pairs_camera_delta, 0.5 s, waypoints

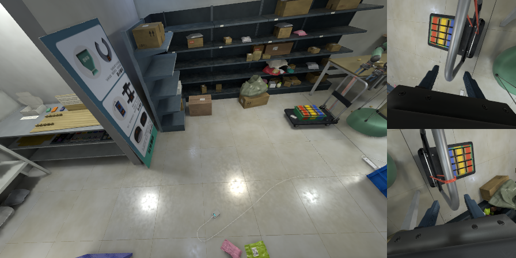R 2375 -810 1978, -32 64 70, -95 -25 -20, 60. L 2365 -665 1841, -32 64 70, 95 25 20, 60. Base. Camera 1937, -9 -68 -72

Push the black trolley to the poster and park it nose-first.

R: position x=-21 y=+39 z=+43 rotation rx=+0.3 ry=-0.5 rz=-0.2 | L: position x=-20 y=+39 z=+42 rotation rx=-0.1 ry=-0.5 rz=-0.6 | base forward=+0 left=+0 turn_left=+0.0
